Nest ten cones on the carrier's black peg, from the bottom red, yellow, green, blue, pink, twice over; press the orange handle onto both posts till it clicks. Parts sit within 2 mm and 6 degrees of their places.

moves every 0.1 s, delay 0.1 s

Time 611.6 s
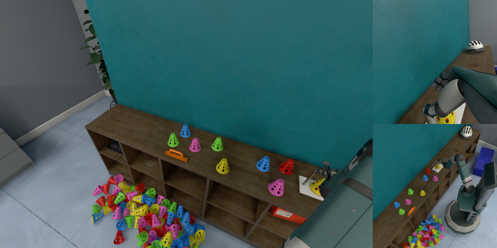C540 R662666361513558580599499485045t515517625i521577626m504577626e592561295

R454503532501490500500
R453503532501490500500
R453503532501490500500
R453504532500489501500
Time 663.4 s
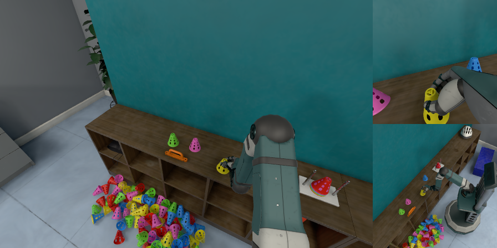C540 R554692395454562563581501558030t515525624i521567625m504572626e554575329

hold
R500486500
R501470500
R503456499
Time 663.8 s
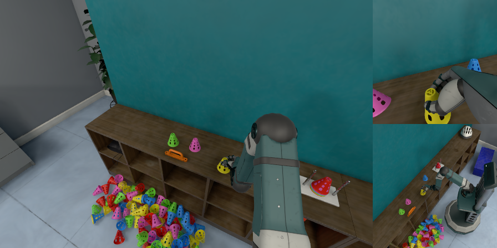C540 R554688395454562563581501558030t515525624i521567625m504572626e554572327

R507450498500501499500
R518451494500504499500
R529458491500506500500
R540470488500509500500
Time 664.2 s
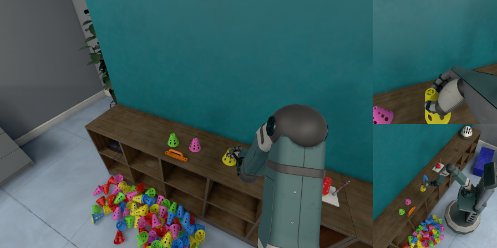C540 R561667393457563565584500555030t515525624i521567625m504572626e554556313

R547481486499510500500
R551488484499511500500t501506499
R554492484500512500500
R555494484500512499500
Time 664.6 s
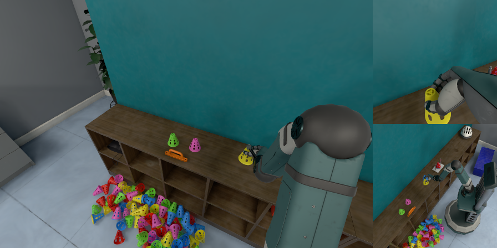C540 R580659387468563570591501541029t515525624i521567625m504571626e559549302

R555494484499512499500
R554494483499512500500
R554494483500512500500
R555494483499511499500
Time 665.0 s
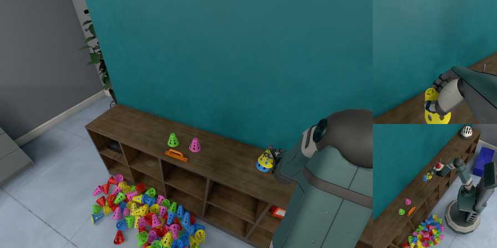C540 R603657380480564574597501525029t515525624i521567625m504571625e565548296

R556494483499511499500
R555494483499511499500
R555494483500511500500
R555494482500511500500
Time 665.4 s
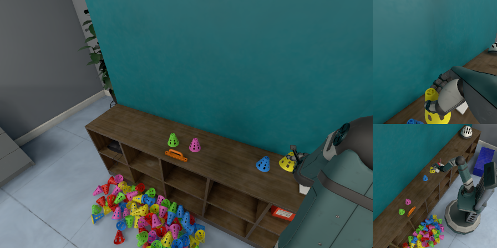C540 R626654373492565576600500509029t515525624i521567625m504571625e572548292

R555495482499510499500
R555496482499509499500
R555498482499509500500
R554499483500509500500
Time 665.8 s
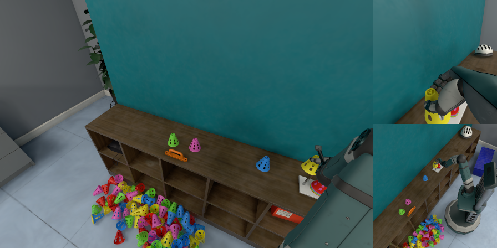C540 R650652366504565576600500495029t515525624i521567625m504571625e579550290

R551500483500508499500
R542501486500507499500
R531501489500505500500
R517501493500503500500
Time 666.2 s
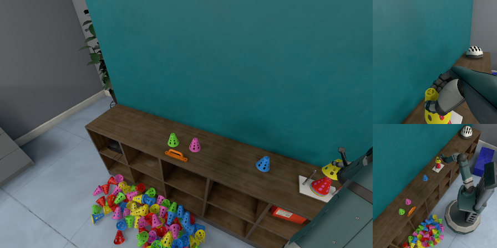C540 R669652361512565575599500484029t515525624i521567625m504571625e586554289

hold
hold
R501500499
hold
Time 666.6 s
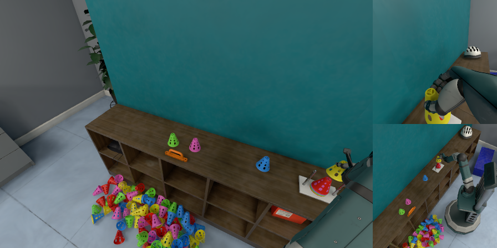C540 R672652359513565575598500483029t515525624i521567625m504571625e588555289

hold
hold
R499513500503501499500
R498527500505502498500
R499538501505502498500
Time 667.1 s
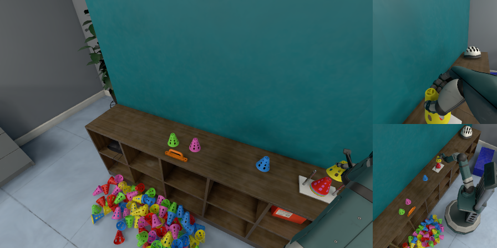C540 R672654359514564576598500482029t515525624i521567625m504571625e590556290

R499543500505502499500
R499542500
R499537500
R499528499
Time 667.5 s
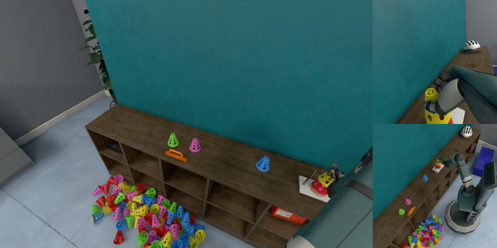C540 R672669360516559579598500480029t515525624i521567625m504571625e598567296

R500520499
R500513500
R500509500
R500506500
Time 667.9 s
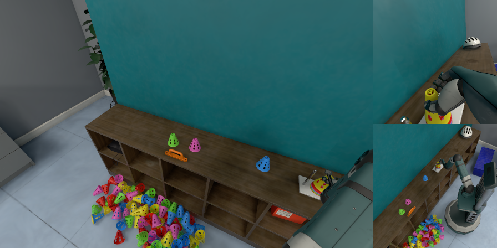C540 R672680360516558579598500480029t515525624i521567625m504571625e602574299

R500505499
R500503499500500500500
hold
hold
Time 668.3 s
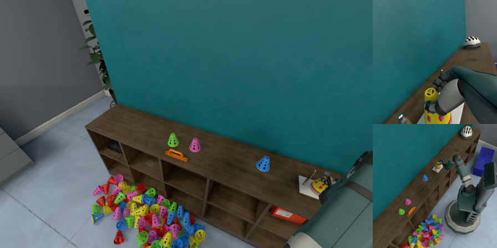C540 R672682360517558580598499480031t516524624i521567625m504571626e603575299

Rt499506499i500497499
Rt500502500i500499500m500499500
Rt500499500i500501500m500501500
Rt500497500i500503500m500503500
Rt500497500i500504500m500504500
hold
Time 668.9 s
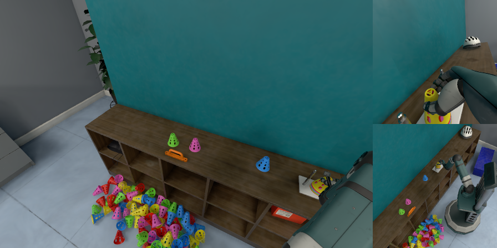C540 R672683359517558579598499480034t516522625i521568625m504573626e603575299

Ri500504500m500501500
Rm500499500
Rt499500500
hold
